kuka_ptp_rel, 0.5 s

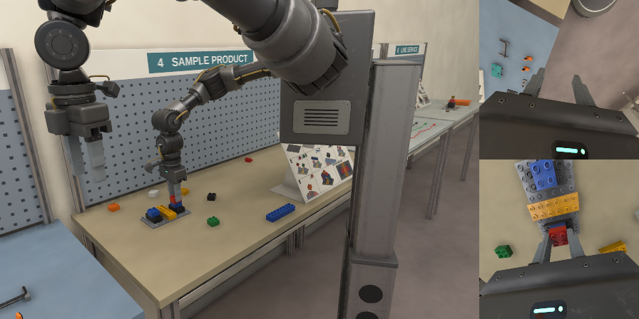R joints 77 10 -113 70 -62 -4 -86, 547 -129 66, 0 0 -100, 84 -55 1, 31. L joints 137 55 -136 117 -74 19 -146, 436 420 381, 1 0 -100, -93 36 -1, 54. Torso joints 931. Base. Camera 53 870 575, 22 -92 -32, -97 -23 -3

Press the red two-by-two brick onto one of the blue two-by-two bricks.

R: PTP_REL {A1 1.57, A2 1.20, A3 0.98, A4 3.83, A5 -1.58, A6 -0.78, A7 2.10}
R: GRIP(0.1)
L: PTP_REL {A1 0.66, A2 0.68, A3 -0.01, A4 1.05, A5 -0.30, A6 -0.21, A7 0.37}
